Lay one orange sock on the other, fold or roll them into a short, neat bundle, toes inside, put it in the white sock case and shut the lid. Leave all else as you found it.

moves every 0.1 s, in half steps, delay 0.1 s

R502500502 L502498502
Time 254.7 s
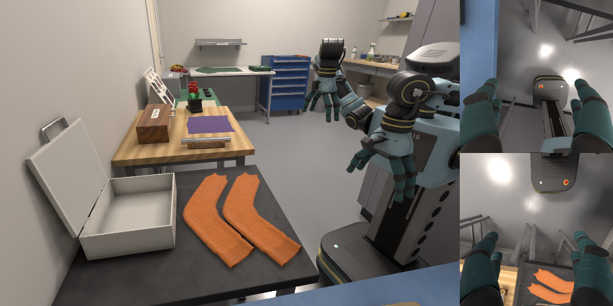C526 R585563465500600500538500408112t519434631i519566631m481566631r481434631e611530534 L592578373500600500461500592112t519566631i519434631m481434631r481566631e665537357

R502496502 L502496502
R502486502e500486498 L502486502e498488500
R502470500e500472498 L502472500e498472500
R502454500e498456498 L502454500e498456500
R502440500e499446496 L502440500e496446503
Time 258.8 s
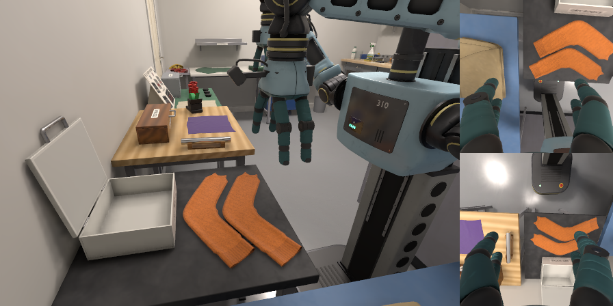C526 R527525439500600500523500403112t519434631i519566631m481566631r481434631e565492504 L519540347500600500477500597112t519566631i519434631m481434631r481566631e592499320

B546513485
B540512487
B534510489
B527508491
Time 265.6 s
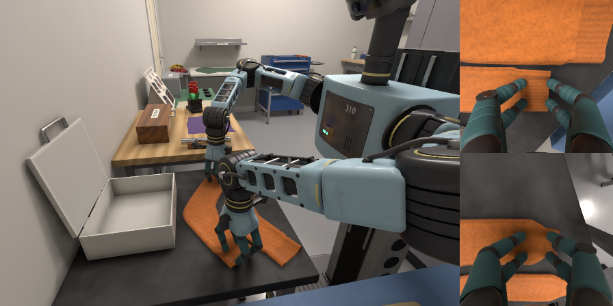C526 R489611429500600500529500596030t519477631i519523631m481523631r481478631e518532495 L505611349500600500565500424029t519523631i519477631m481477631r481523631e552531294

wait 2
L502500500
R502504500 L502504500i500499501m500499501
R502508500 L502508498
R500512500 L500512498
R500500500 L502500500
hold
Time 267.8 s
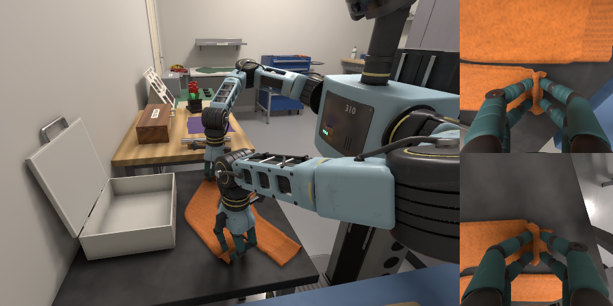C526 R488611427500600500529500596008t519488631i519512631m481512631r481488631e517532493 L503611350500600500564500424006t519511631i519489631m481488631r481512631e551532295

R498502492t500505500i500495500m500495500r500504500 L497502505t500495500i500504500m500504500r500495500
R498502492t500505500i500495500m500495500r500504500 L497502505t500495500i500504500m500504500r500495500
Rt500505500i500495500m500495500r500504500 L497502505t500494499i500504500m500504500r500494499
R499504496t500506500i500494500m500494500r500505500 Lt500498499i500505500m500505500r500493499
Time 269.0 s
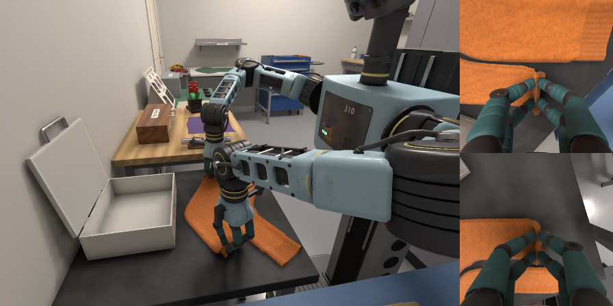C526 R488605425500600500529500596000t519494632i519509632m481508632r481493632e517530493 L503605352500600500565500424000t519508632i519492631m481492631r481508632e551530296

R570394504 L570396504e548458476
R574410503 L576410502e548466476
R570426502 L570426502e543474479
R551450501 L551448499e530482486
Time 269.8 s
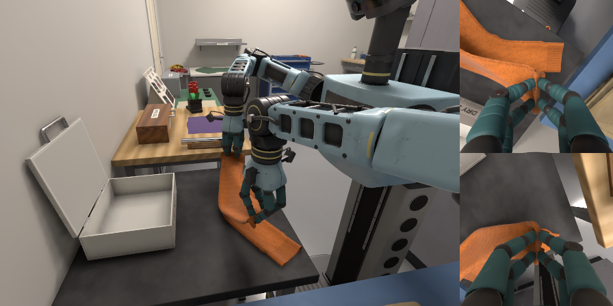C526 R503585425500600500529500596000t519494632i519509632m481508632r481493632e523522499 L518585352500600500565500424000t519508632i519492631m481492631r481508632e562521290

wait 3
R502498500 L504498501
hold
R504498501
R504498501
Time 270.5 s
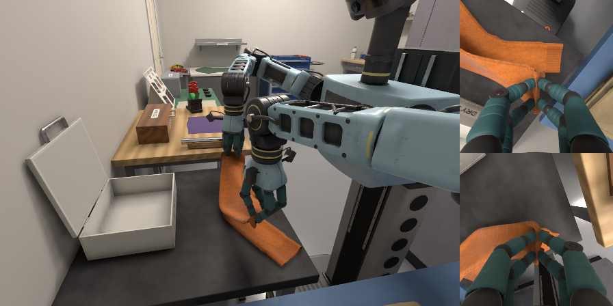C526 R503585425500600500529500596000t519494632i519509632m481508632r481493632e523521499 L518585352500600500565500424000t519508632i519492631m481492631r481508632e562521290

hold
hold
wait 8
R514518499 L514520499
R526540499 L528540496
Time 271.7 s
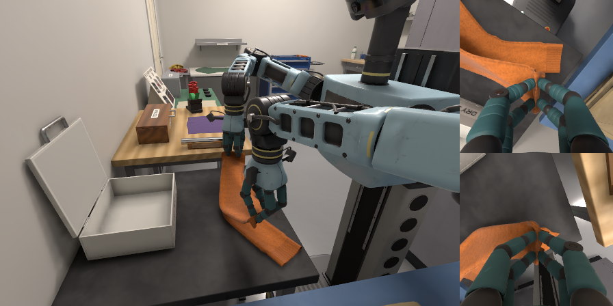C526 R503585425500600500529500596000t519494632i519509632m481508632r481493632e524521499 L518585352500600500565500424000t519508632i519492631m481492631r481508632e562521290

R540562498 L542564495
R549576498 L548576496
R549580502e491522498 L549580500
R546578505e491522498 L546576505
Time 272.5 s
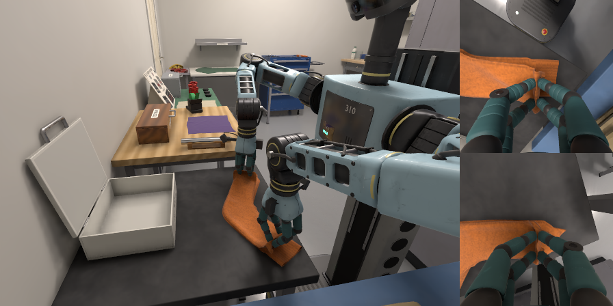C526 R514604425500600500529500596000t519494632i519509632m481508632r481493632e521527498 L529604352500600500565500424000t519508632i519492631m481492631r481508632e563529287

R513532503 L513532503
R509518502
hold
hold
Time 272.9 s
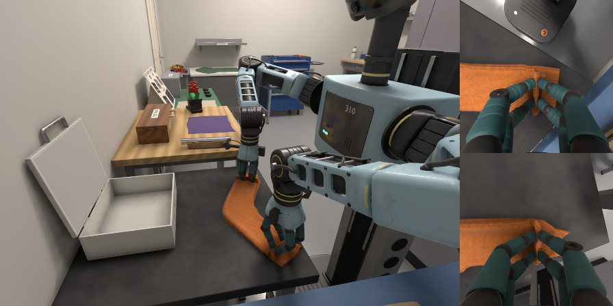C526 R516610426500600500529500596000t519494632i519509632m481508632r481493632e520529498 L531610352500600500565500424000t519508632i519492631m481492631r481508632e562531287

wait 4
Rt500516491i500475486m500476486r500523486 L504500499t500484492i500521488m500521488r500477487
R502498502t500502496i500491494m500492494r500507494 L505498497t500497496i500507495m500507495r500492494
R503496504498500500500t500486499i500510499m500511499r500488499 L507496494502500502500t500511499i500489499m500490499r500510498
R503494505496500501500t500481499i500517499m500518499r500482499 L509494492t500516499i500483500m500484500r500517499
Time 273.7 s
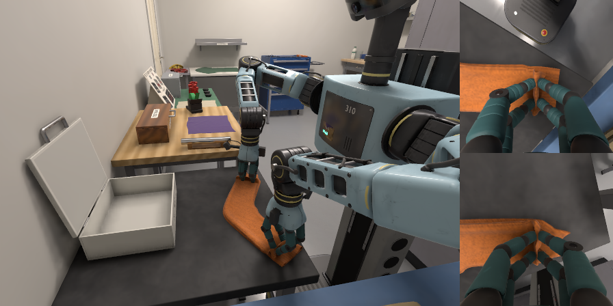C526 R517610426500600500529500596000t519493632i519509632m481508632r481492632e520529498 L532610352500600500565500424000t519509631i519492631m481491631r481508632e562531287

R504492507t500481500i500520500m500521500r500480500 L511492492503500504500t500517500i500480501m500482501r500519500
R504488507494500501500t500490500i500512500m500512500r500488500 L512488489503500504500t500509501i500488501m500489501r500512501
R504486509t500497500i500505500r500496500 L512486489505500503500t500503500i500496500r500504500
R504484507495500503500 L512484489505500503500m500499500
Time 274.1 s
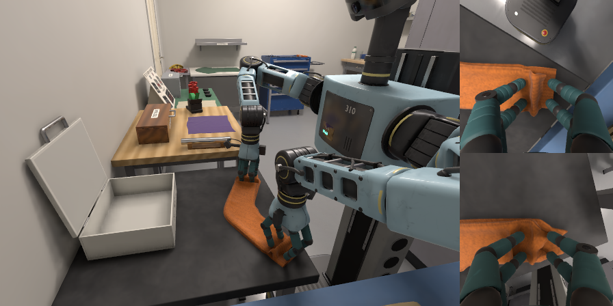C526 R517609427500600498529502596036t519474631i519525631m481526631r481474631e522530500 L533609351499600501565502424035t519526631i519475631m481476631r481525631e566531285

R503488505i500499500m500499500 L509488492t500499500
R503494504t500504500i500493499m500493499r500506499 L505494495
R502502502t500501500i500500501m500499500r500500501 L504502497
R500510502i500501500m500501500r500499500 L502510500
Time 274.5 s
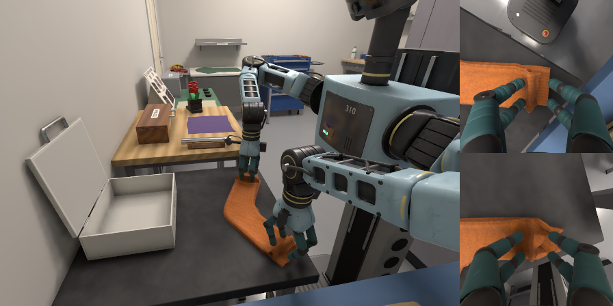C526 R517607428498600496529505596035t519474631i519525631m481525631r481475631e524529503 L534608349497600504565504424035t519525631i519475631m481475631r481525631e570532283

R502516502t500498500 L502516500
R502520502 L502518500
R502518500i500501500 L502516500
R502512500 L500514500
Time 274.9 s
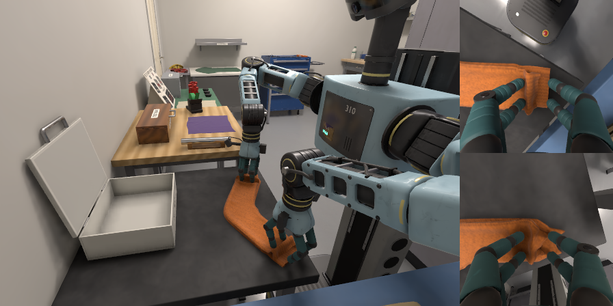C526 R517609428499600496529504596036t519474631i519526631m481525631r481474631e524530503 L534610349498600504565504424034t519525631i519475631m481475631r481525631e570533283

R502508500
L502504502
hold
hold
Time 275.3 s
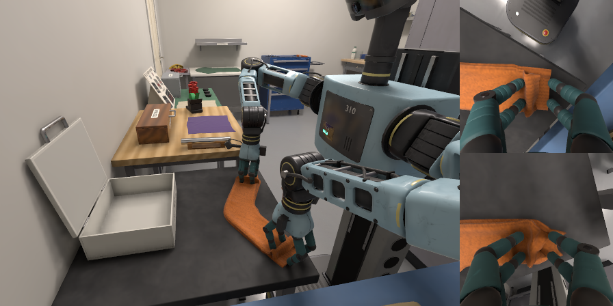C526 R517611428498600496529505596036t519474631i519526631m481526631r481474631e523531502 L534611349497600503565504424034t519525631i519475631m481475631r481525631e569533283

hold
R500502498t500504500i500496500m500496500r500504500 L500502502t500495500i500504500m500505500r500496500
R499502496 L499502504
R499502494t500504500i500496500m500496500 L497502507t500495500i500504500r500496500
R498502492t500504500i500496500m500496500r500504500 L495502507t500495500i500504500m500505500r500496500
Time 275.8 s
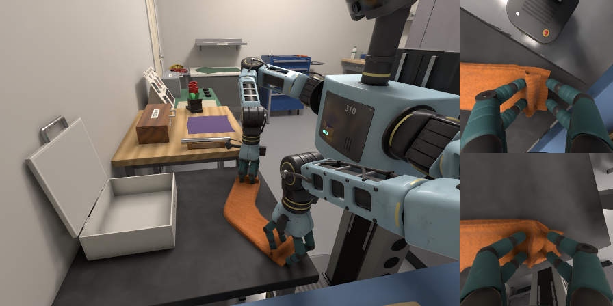C526 R517611427498600496529504596030t519477631i519523631m481523631r481477631e523531502 L534611350497600504565505424027t519521631i519477631m481478631r481522631e569533283

R498502492t500504500i500496500m500496500r500504500 L495502507t500495500i500504500m500505500r500496500
R498502492t500504500i500496500m500496500r500504500 L495502507t500495500i500504500r500496500
R498502492t500504500i500496500m500496500r500504500 L495502507t500495500i500504500m500504500r500496500
R500500492t500504501i500496501m500496501 L495502507t500495500m500504500r500496500
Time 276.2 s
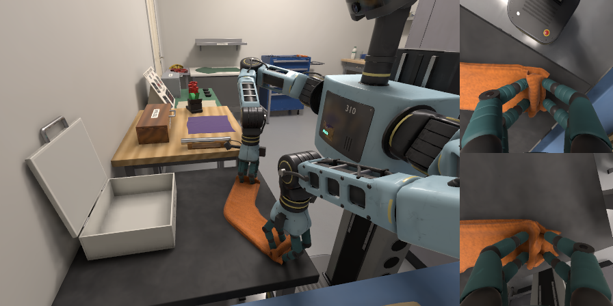C526 R517611426498600496529504596022t519481631i519519631m481519631r481481630e522531501 L533611351497600504565505424017t519515631i519482630m481483631r481518631e567533284

R500500490t500504501i500496501m500496501r500503501 L495502507t500495500i500503501m500504501r500496501
R498502490t500505500i500496500m500496500r500503501 L495502507t500495500i500498501m500504501r500496501
R498502492t500506500i500495500m500495500r500504501 L495502507t500495500m500504501r500495500
R498502492t500506500i500495500m500495500r500504500 L497502507t500495500m500504501r500494500
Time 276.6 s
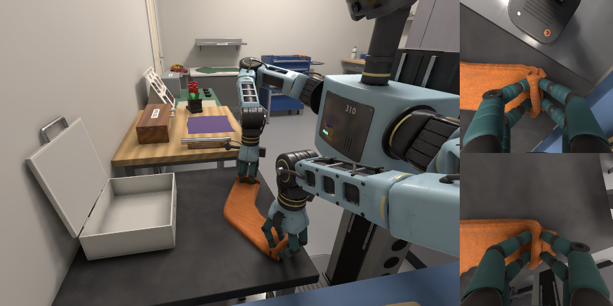C526 R516611425498600496529505596012t519487631i519515631m481514631r481485631e521531499 L532611352497600503565504424009t519509631i519485631m481488631r481514632e566533284

R499502494t500505500i500495500m500495500r500504500 L497502505t500494499m500505500r500494499
R499502494t500506500i500495500m500495500r500504500 Lt500494499m500505500r500494499
Rt500506500i500494500m500494500r500504501 Lt500494500m500505500r500493499
Rt500506499i500493499r500504500 Lm500501500r500495499
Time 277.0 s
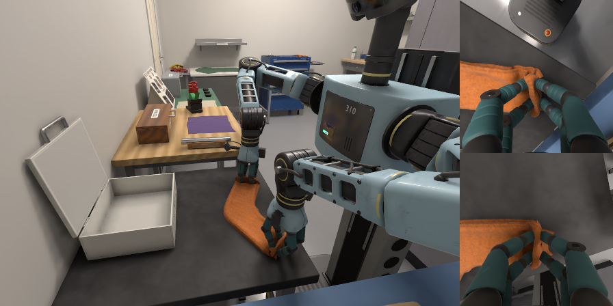C526 R516611424498600496529505596004t519492632i519512632m481510632r481490631e520531498 L531611352497600503565504424006t519504631i519482631m481491631r481511632e565533285

Rt500501499i500497499m500493499r500505500 Lt500494497i500511497m500510496r500488495
R500500500502498498500m500492498r500507499 Lt500488493i500521492m500520490r500478489
R498480492504492497500m500496498 L500502502t500484490i500528488m500527485r500472484
R496456480506484499500t500509497i500487495m500488494r500510495 L500500502
R492434461506474499500t500515494i500479490m500479489r500519490
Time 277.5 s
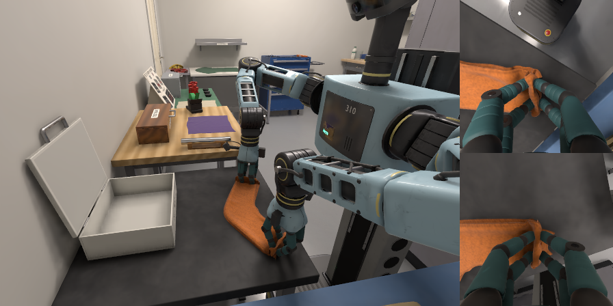C526 R516610423499600496528504596004t519492632i519511632m481510633r481491633e520530497 L531611353497600503565504424002t519502631i519484631m481492631r481510632e564533285

R490424445506464499500t500519490i500472484m500472483r500525484e482456443 L502500500
R489430427504458499500i500473485m500472484r500525485e475464430
R490444414502454500500e472472416
R495464401502456500500e469484402
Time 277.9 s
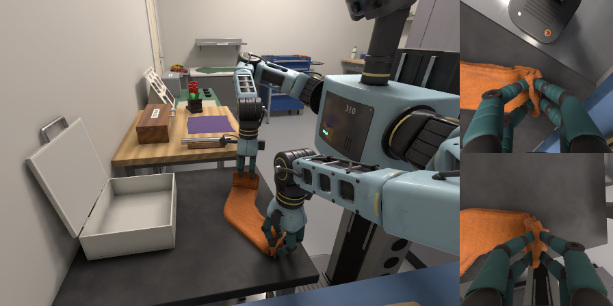C526 R514600416500600499512501599001t519493632i519510632m481509632r481492632e517525490 L531611353497600503565504424002t519502631i519484631m481492631r481510632e564532285

R502484391500460500500e471490392
R506502384500466500500e472504387
R510518383498472500500e478514384
R513532395498478500500
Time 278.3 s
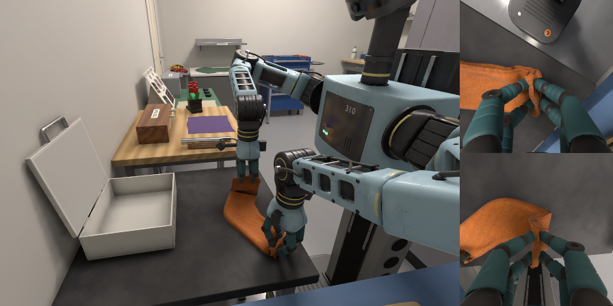C526 R513596400501600501489499599001t519493632i519510632m481509632r481492632e512523474 L531611352497600503565504424002t519502631i519484631m481492631r481510632e564532285

R512546412
R512552430
R509554447
R507540466
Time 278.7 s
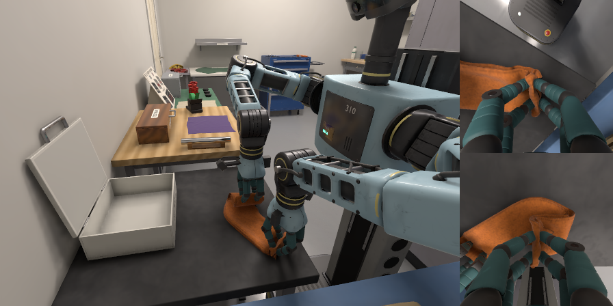C526 R514602385501600501480499598001t519493632i519510632m481509632r481492632e510526458 L531611352497600503564504424002t519502631i519484631m481492631r481510632e564532285

hold
hold
hold
R502502502498498500500
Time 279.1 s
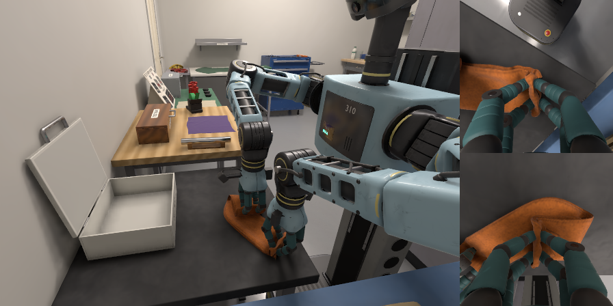C526 R515607380500600501480500598001t519493632i519510632m481509632r481492632e510529453 L531611352497600503564504424002t519502631i519484631m481492631r481510632e564532285

hold
R500500502
hold
Rt499517491m500473485r500524486
Rt499510494i500482490m500482490r500516491
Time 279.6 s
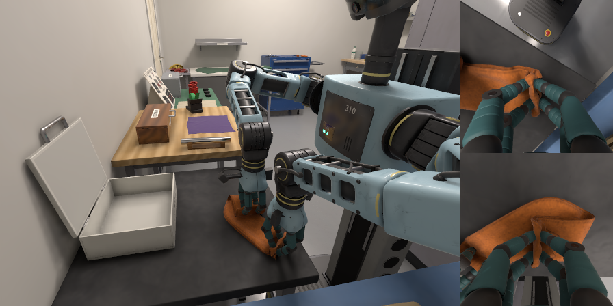C526 R515607380500600500479500598001t519493632i519510632m481509632r481492632e510529453 L531611352497600504564504424002t519502631i519484631m481492631r481510632e564532285

R502500500t499496498i500498496m500499496r500500497
R504500497t499486499i500510499m500511499r500488499
R503500495t500485500i500513500m500514499r500486500
R503498495t500488501i500513501m500514500r500486501
R503498495t500495500i500506500m500506500r500494500
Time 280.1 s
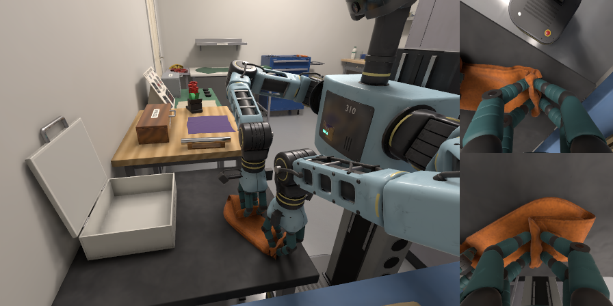C526 R515607380500600500479500598019t518482631i519517630m481516631r481483631e510529453 L531611352497600504565504424002t519502631i519484631m481492631r481510632e564532285

Rt500499500i500502500
R501500496t500501500r500501500
R502500498
hold
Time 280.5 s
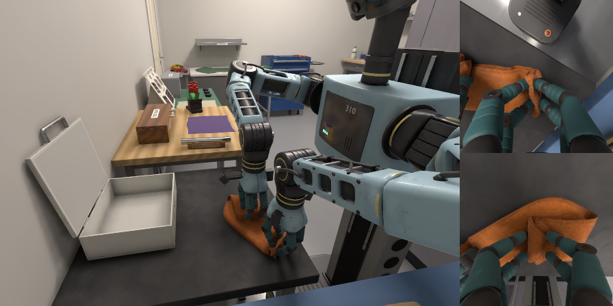C526 R515607379500600500479500598029t519477631i519523631m481523631r481477631e510529452 L531611352497600504564504424002t519502631i519484631m481492631r481510632e564532285

hold
R502496502
R502480500
R502462498
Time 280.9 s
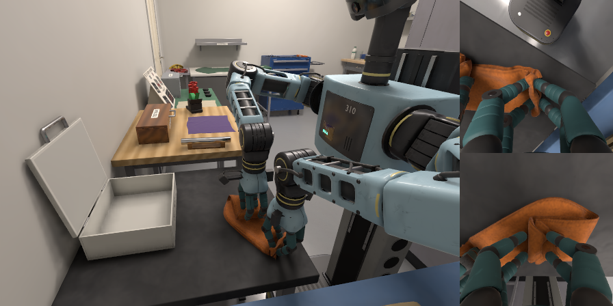C526 R516607379500600500479500598029t519478631i519523631m481522631r481478631e510530452 L531611352497600504564504424002t519502631i519484631m481492631r481510632e564532285

R502448500500504500500
R499444513500506500500
R494446540500514500500
R486448570500522500500 L498496502
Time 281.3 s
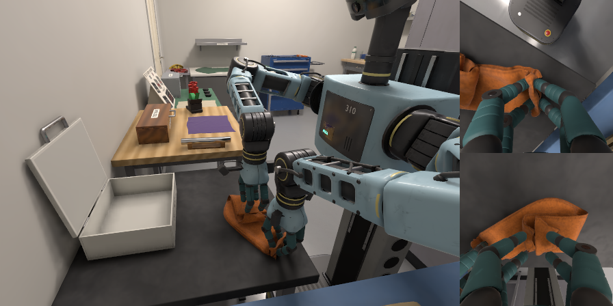C526 R515598380500600500482500598029t519478631i519523631m481522631r481478631e510526455 L531611352497600504564504424002t519502631i519484631m481492631r481510632e564532285

R481454594500530500500 L494476509498508498500
R478460607500536500500e514472605 L486450519495516497500
R478470611502540500500 L473430538493528495500e457456538
R479480613502544500500 L463422555493538495500e442450553
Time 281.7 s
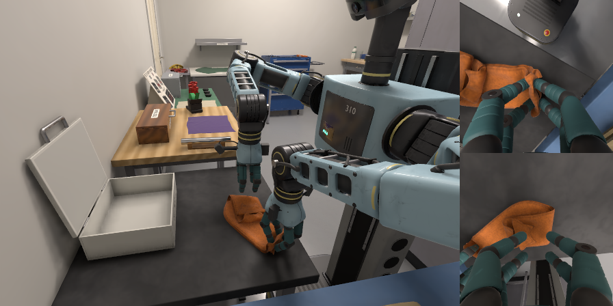C526 R512592395500600499499501600029t519478631i519523631m481522631r481478631e512521470 L529605354499600502559502419002t519502631i519484631m481492631r481510632e562529287

R478486611502546500500 L452428573495544497500e429452568
R478490611502548500500 L445440589498548498500
R480492608502548500500 L446458601500544500500
R480492608502548500500 L450476611500540500500
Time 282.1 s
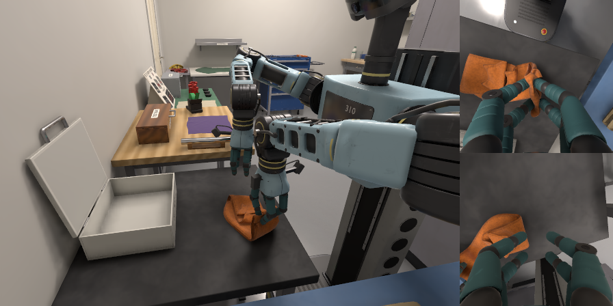C526 R509590410500600499521501598029t519478631i519523631m481522631r481478631e516520483 L522596365501600499541499409002t519502631i519484631m481492631r481510632e554524295

R480492607502548500500 L456494613500534502500
R481492602502546500500 L460510613502528502500e431506598
R484492587502540500500 L468528601502518502500
R488494570502530498500 L475542585502512502500
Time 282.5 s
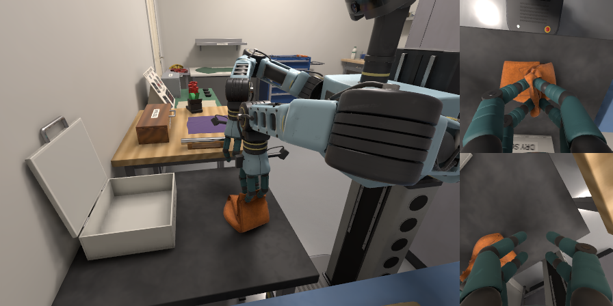C526 R505588426500600499545501589029t519478631i519523631m481522631r481478631e523522498 L515595382501600499524499403002t519502631i519484631m481492631r481510632e541523310

R493496544502520500500 L484552569
L487552554
L493538534
L497522517
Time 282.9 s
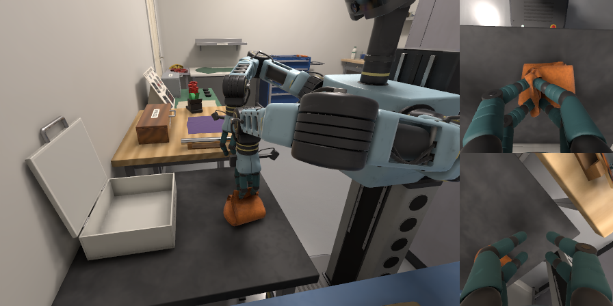C526 R504588433500600499554500584029t519478631i519523631m481522631r481478631e528524505 L512602393501600499520499402002t519502631i519484631m481492631r481510632e534526322

hold
hold
L502502500
hold
Rt500493500i500506500m500506500r500493500 Lt499485491i500525488m500525486r500473485
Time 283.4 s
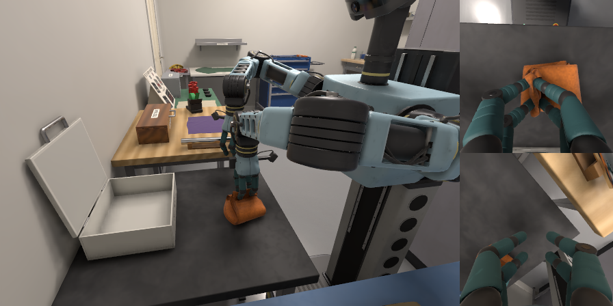C526 R504588433500600500555500584029t519478631i519523631m481522631r481478631e528524505 L512604395500600500520500402002t519502631i519484631m481492631r481510632e533528325

Rt500482500i500518500m500518500r500482500 L502500500t499493494i500518492m500517491r500481490
Rt500471500i500529500m500529500r500471500 L500498502t499508499i500505498m500500498r500498497
Rt500465500i500536500m500536500r500464500 L501498504t500518500i500495500m500488499r500510499
Rt500473500i500529500m500529500r500471500 L501498504t500518501i500492501m500486500r500512500
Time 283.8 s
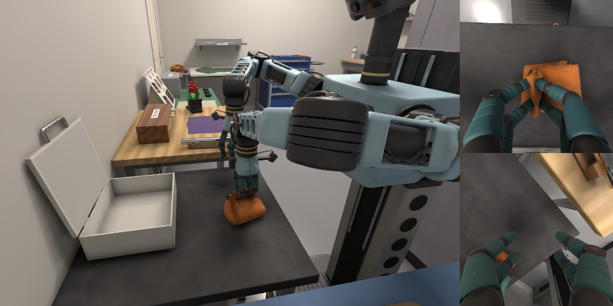C526 R504588433500600500555500584071t519455632i519543632m481542632r481458632e528524505 L512604395500600500520500402005t519507630i519486630m481491631r481511631e533528325

Rt500485499i500518499m500518499r500482499 L501500504t500514501i500490501m500485500r500513500
L501500504t500505500i500495500m500493500r500506500
L501500504i500498500m500498500
L501498504t500499500m500501500r500499500
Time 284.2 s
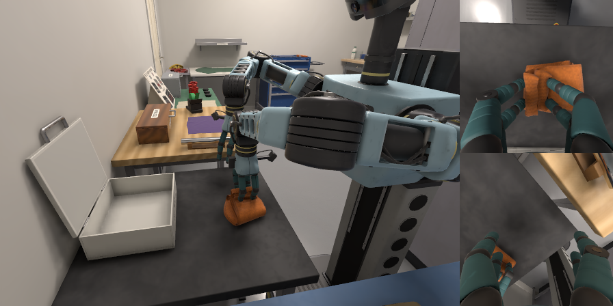C526 R504588433500600500555500584112t519435631i519566631m481565631r481435631e528524505 L511604396500600500520500402029t519523631i519478631m481477631r481523631e533528326

hold
hold
hold
L502496500
L502480502
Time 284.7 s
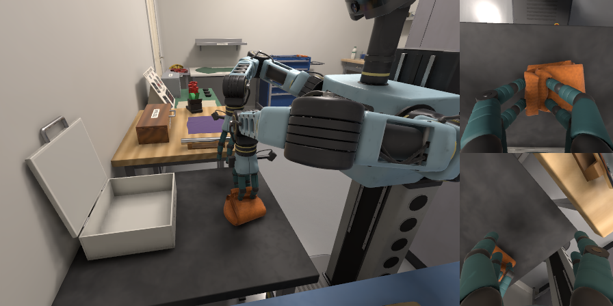C526 R504588433500600500555500584112t519434631i519566631m481566631r481434631e528524505 L511604397500600500520500402029t519522631i519478631m481478631r481522631e533528326

L501462504
L502448500e508474498
L505444487
L511444457
